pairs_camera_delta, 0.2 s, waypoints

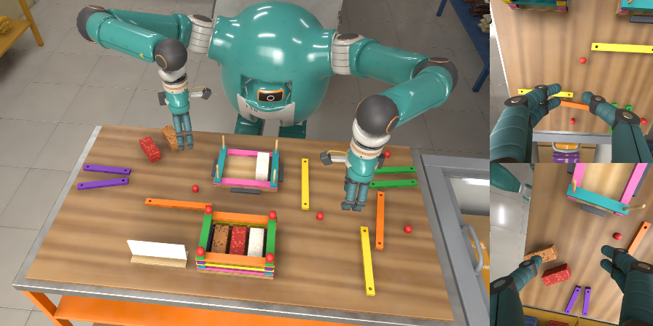R -167 -86 1037, -1 66 75, 24 73 -64, 89, tips 0 -53 146, 12 52 147, -12 53 147. L 233 72 861, -1 67 74, 10 -73 67, 31, tips 0 24 145, 12 -23 146, -12 -24 147. Base. Camera 839, 0 -67 -74

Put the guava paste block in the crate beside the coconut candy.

R: position x=-45 y=-2 z=+12 rotation rx=+0.0 ry=-4.5 rz=-5.1 grip=+1 thumb thumb_x=+0 thumb_y=+0 thumb_z=+0 index index_x=+0 index_y=+0 index_z=+0 middle middle_x=+0 middle_y=+0 middle_z=+0 | L: position x=-1 y=+0 z=+0 rotation rx=+0.3 ry=-0.6 rz=+0.5 grip=-1 thumb thumb_x=+0 thumb_y=+0 thumb_z=+0 index index_x=+0 index_y=+0 index_z=+0 middle middle_x=+0 middle_y=+0 middle_z=+0 | base forward=+0 left=+0 turn_left=+0.0
